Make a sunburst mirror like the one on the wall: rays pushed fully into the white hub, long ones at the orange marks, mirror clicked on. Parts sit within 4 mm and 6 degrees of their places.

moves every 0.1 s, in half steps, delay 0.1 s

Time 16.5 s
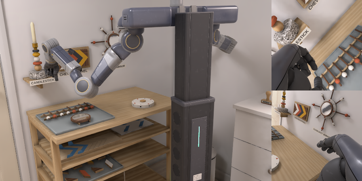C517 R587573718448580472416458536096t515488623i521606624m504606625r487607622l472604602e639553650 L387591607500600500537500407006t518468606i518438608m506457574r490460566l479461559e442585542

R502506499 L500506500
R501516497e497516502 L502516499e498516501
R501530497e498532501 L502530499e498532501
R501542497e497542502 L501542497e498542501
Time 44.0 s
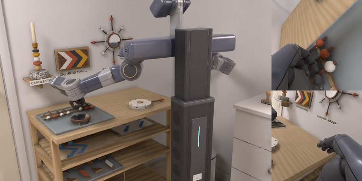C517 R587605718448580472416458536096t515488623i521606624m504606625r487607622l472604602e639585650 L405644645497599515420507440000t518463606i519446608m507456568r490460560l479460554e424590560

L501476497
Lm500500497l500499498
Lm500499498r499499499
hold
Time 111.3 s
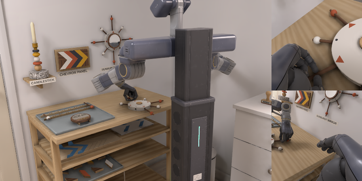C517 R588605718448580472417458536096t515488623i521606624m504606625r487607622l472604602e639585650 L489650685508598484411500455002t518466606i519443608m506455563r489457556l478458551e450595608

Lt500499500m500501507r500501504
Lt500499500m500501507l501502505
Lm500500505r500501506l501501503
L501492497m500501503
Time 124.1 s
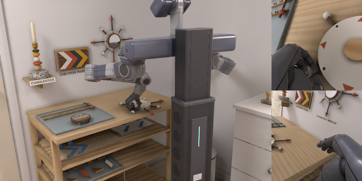C517 R588605718448580472417458536096t515488623i521606624m504606625r487607622l472604602e639585650 L495650636517598502594484469000t518463606i519445608m507455563r490457556l478459551e440581604

Lt500503500i500497500
hold
Lt500501500i499497500m500501502r500501501l500501501
Lt500499500m500501505r500503503l501502503
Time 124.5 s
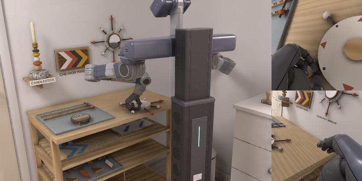C517 R588605718448580472417458536096t515488623i521606624m504606625r487607622l472604602e639585650 L495650636517598502594484469002t517466606i519442608m507455563r490457556l478459551e440581604

Lt500499500m500502507r500502506l501502505
L499496498m500501507
L499490498m500500502r500500503
L498464497m500500502r500500502l500500502
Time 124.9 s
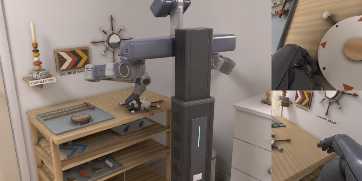C517 R588605718448580472417458536096t515488623i521606624m504606625r487607622l472604602e639585650 L495650636517598502594484469002t517465606i518440608m507457570r490460561l479461556e440580604

L496438498m500500502r500500502
L478426503500492500500r500500502l500500502e482452490
L453428509502482499500m500500502r500500502e474426479
L421456518502470499500m500499502r500500502l500500502e463440458
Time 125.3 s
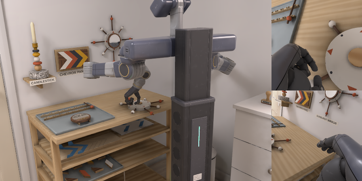C517 R588605718448580472417458536096t515488623i521606624m504606625r487607622l472604602e639585650 L493638636517598502594484471002t518465606i518440608m507457573r490460564l478461558e437574603

L392488525503460501500e460478443
L378504529503456501500e459496438
Re497502502 L377508531504456499500e469502446
L377508531504454499500e478502455
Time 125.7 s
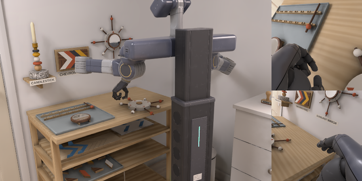C517 R587605718448580472417458536096t515488623i521606624m504606625r487607622l472604602e639585650 L471633642516598509599484498002t518465606i518440608m507456574r490460566l478461560e429567592

L378508529504454502500
L378510529504454502500
L378510529504454502500e497510492
L383508529502456503500e502504503
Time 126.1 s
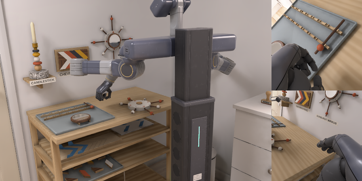C517 R588605718448580472417458536096t515488623i521606624m504606625r487607622l472604602e639585650 L444635650512598516593484532002t518465606i518440608m507456574r490460566l478461560e425568584

L395506526502462503500e508504519
L428504518502474503500
L462502511501484502500
L485498503
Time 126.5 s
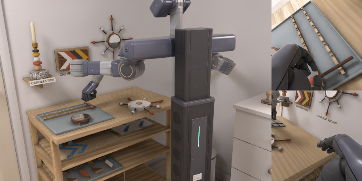C517 R587605718448580472416458536096t515488623i521606624m504606625r487607622l472604602e639586650 L422637656505598520581484557002t518465606i518440608m507456574r490460566l478461560e426569586

hold
hold
hold
hold
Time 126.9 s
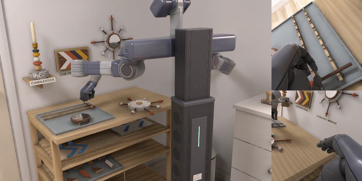C517 R587605718448580472416458536096t515488623i521606624m504606625r487607622l472604602e639585650 L420637656504598520579484559002t518465606i518440608m507456574r490460566l478461560e426569586

hold
L502500499
hold
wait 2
L501504497
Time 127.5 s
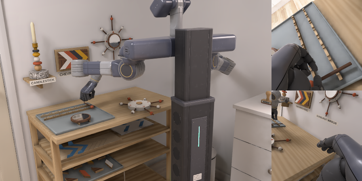C517 R587605718448580472416458536096t515488623i521606624m504606625r487607622l472604602e639585650 L420637656504598520579484559002t518465606i518440608m507456574r490460566l478461560e426569587

L502510499
L500522500
L501532502503500501500
L501538502
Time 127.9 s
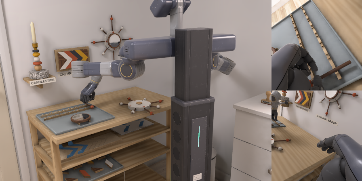C517 R587605718448580472416458536096t515488623i521606624m504606625r487607622l472604602e639585650 L420641657504598520579484559002t518465606i518440608m507456574r490460566l478461560e427571587

L500536500t500497501i501504500
L500524500t500496501i501505500
L499512498i501505500
L499504498t500502500i500505500
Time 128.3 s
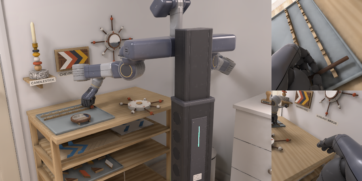C517 R587605718448580472416458536096t515488623i521606624m504606625r487607622l472604602e639585650 L420647657504598521579484559000t517463607i519444608m507456574r490460566l478461560e427576588

Lt500501499i500502499
Lt501497497i501503497m500500498r500500498l501500498
Lt501493496i501504496m500500497r500500497
Lt501494497i501504498m500500497l501499497
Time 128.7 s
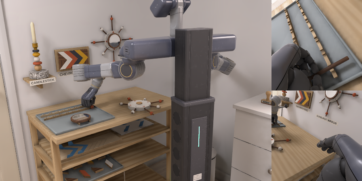C517 R587605718448580472416458536096t515488623i521606624m504606625r487607622l472604602e639585650 L420648657504598521579484559000t518464605i519446607m507456573r490460565l479461559e428576588

Lm500500497r500500497
L501494497m500500497r500500497l501500498e502492506
L499484498i500505498m500500497r500500497l500500498e501488504
L499466498t500495498m500500497r500500497l500500498e498482501
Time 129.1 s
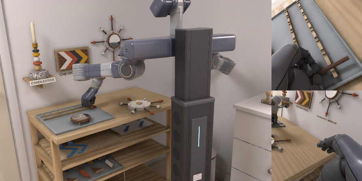C517 R587605718448580472416458536096t515488623i521606624m504606625r487607622l472604602e639585650 L420647657504598521579484559000t518463605i520446607m507456569r490460561l479460556e428575588

L501454497e497480499
L501462497t501494498m500500497r500499497l500499498e498480501
L501476497
Li501506497m500500497l500499498
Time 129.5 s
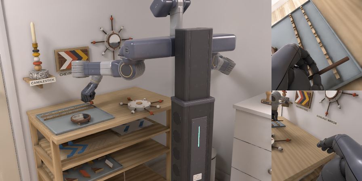C517 R587605718448580472417458536096t515488623i521606624m504606625r487607622l472604602e639585650 L420639657504598521579484559000t518463606i519446608m507456566r491459558l479460553e427571587

L499496498r499499499
hold
Lm500499499r499499499l500499499
L501498497
L506492494500506500500t500495498i501505497r500498499
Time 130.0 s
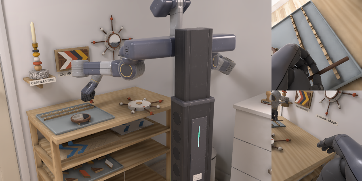C517 R587605718448580472416458536096t515488623i521606624m504606625r487607622l472604602e639585650 L420639657504598521579484559000t518463606i519446608m507456563r490458556l478459551e427570587

L513484491500514500500t500496498
L530476488500534500500r500499500
L547476481500552500500
L556484476500562500500e484480460
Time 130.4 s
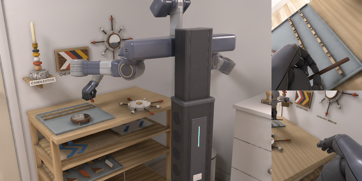C517 R587605718448580472416458536096t515488623i521606624m504606625r487607622l472604602e639585650 L424636656507598520587484548000t517463606i519446608m507455563r490457556l478458551e425568584

L560494475499568498500i501504497e486482461
L561498477497570499500e488488460
L563500476500570500500t501496499e491488461
Re498500504 L563500476500568500500e492490462
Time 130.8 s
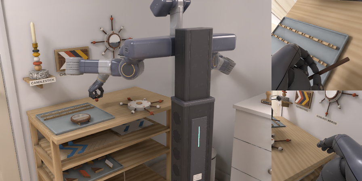C517 R587605718448580472416458536096t515488623i521606624m504606625r487607622l472604602e639585650 L437633651515598513599484500000t517463606i519446608m507455563r490457556l478458551e422564575

L563498476500568500500e493490464
L563498476499570498500e495490467
L563500476497570499500e497492473
L562500478500568500500e497494473
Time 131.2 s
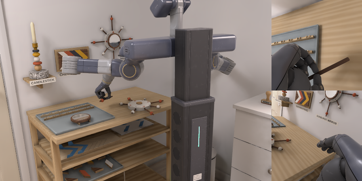C517 R587605718448580472416458536096t515488623i521606624m504606625r487607622l472604602e639585650 L451634645520598503585484450000t518463606i519446608m507455563r490457556l478458551e420562566

L560502478500564500500e497494478
L549512480500554500500e498500487
L536528486500538500500
L522554493500520500500
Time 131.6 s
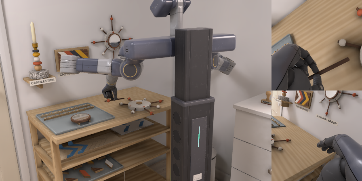C517 R587605718448580472417458536096t515488623i521606624m504606625r487607622l472604602e639585650 L464635641518598493552485416000t518463606i519446608m507455563r490457556l478458551e420560562

L511568498500508500500
L504556499
L502532499
L501514497e499508503
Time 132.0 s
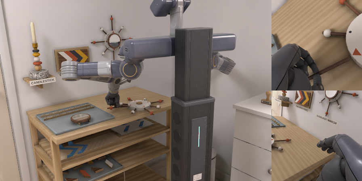C517 R587605718448580472416458536096t515488623i521606624m504606625r487607622l472604602e639585650 L467647640517598491544484412000t518463606i519446608m507455563r490457556l478458551e420569564

L501504497e501500504
Le498498501
hold
hold
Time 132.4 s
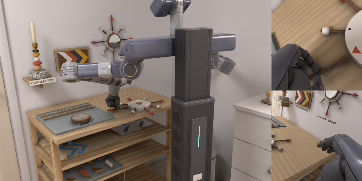C517 R587605718448580472416458536096t515488623i521606624m504606625r487607622l472604602e639585650 L467649640517598491544484412000t518463606i519446608m507455563r490457556l478458551e420570564

hold
hold
L499500498502498496500
L499500498503498493500
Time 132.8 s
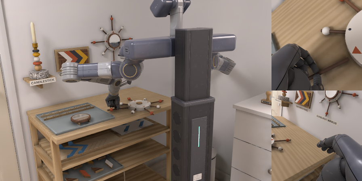C517 R587605718448580472416458536096t515488623i521606624m504606625r487607622l472604602e639585650 L467649640518598492544484412000t518463606i519446608m507455563r490457556l478458551e420570564

L499500498503498493500
L499498498502498496500
hold
hold
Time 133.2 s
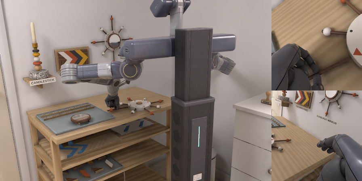C517 R587605718448580472416458536096t515488623i521606624m504606625r487607622l472604602e639585650 L467649640522597494545484412000t518463606i519446608m507455563r490457556l478458551e420572561

hold
L502502499502500499500
L504504499
L510502501
L515500505
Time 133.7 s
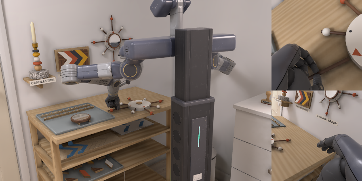C517 R587605718448580472416458536096t515488623i521606624m504606625r487607622l472604602e639585650 L468650641522597494545485412000t518463606i519446608m507455563r490457556l478458551e420572561

L516500506
L510500505
hold
L501498497
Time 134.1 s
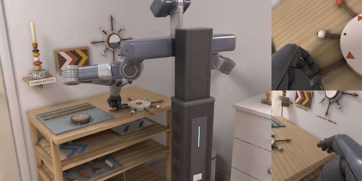C517 R587605718448580472416458536096t515488623i521606624m504606625r487607622l472604602e639585650 L471650642522597494545485412000t518463606i519446608m507455563r490457556l478458551e421574564

L501498497501500497500
hold
L499500498500500500500
hold
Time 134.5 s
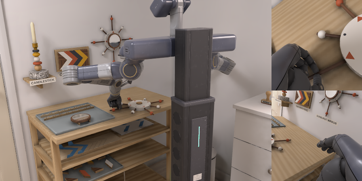C517 R587605718448580472416458536096t515488623i521606624m504606625r487607622l472604602e639585650 L471650642523597494545484412000t518463606i519446608m507455563r490457556l478458551e421574564

L504500499e500498507
L508500502502500499500e502500511
L515500505e502506513
L519502507501500497500e501506516
L516502506501500497500e502508513
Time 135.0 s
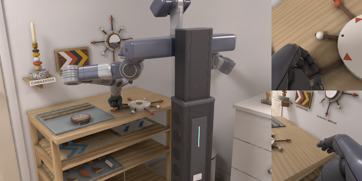C517 R587605718448580472416458536096t515488623i521606624m504606625r487607622l472604602e639585650 L473650643523597495545485412000t518463606i519446608m507455563r490457556l478458551e421575566

L511500502501500497500
hold
L502500499
hold
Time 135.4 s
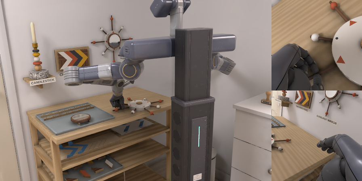C517 R587605718448580472416458536096t515488623i521606624m504606625r487607622l472604602e639585650 L475650644525597495544484412000t518463606i519446608m507455563r490457556l478458551e421576567

hold
Lt500498499i501504498
L499498498t500499500i500501500
Lt500501500i500499500
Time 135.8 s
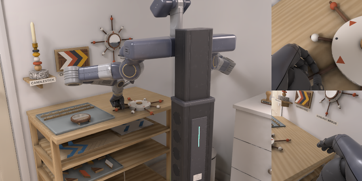C517 R587605718448580472416458536096t515488623i521606624m504606625r487607622l472604602e639585650 L475650644525597495544484412000t518463606i519446608m507455563r490457556l478458551e421576567

Lt500502500i499498500
Lt500503500i500497500
hold
Lt500501500i500497500m500501502r500501502l500501501
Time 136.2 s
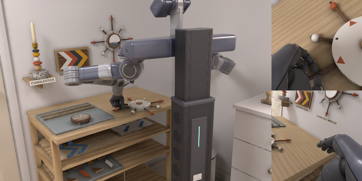C517 R587605718448580472417458536096t515488623i521606624m504606625r487607622l472604602e639585650 L475650644525597495544484412001t518466606i519443608m507455563r490457556l478458551e421576567

Lm500501506r500502504l501502503
Lr500503505l501502506
Lm499500506r500501506l500501504
L501494497m499500506
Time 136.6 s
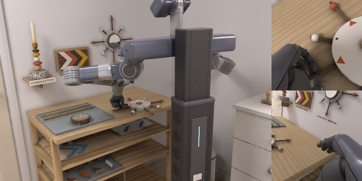C517 R587605718448580472416458536096t515488623i521606624m504606625r487607622l472604602e639585650 L475650644525597495544484412003t518466606i519441608m507456569r490460561l479460555e421576567

L501474497r500500504l500500502
L499452498502500499500m500500502r500500502
L488428500503500498500m500500501r500500502e493452483
Re497500502 L473414503507500496500r500500501l501500501e493440464
